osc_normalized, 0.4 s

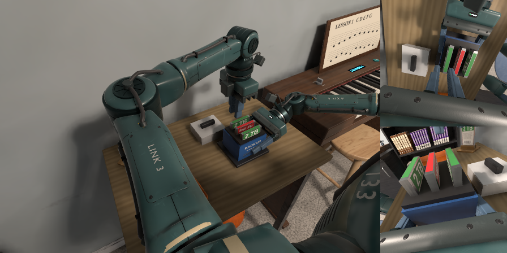R 474 -19 39, -17 92 -34, 98 18 0, 88. L 503 11 149, 1 -1 -100, -98 -18 -1, 17. Base. Camera 60 250 553, 72 -15 -68, -28 -96 -8

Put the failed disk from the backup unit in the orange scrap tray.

[0.000, 0.000, 0.000, 0.000, 0.000, 0.000, -0.42, -0.159, -0.114, -0.077, 0.000, 0.000, 0.000, 0.69, 0.000, 0.000, 0.000]
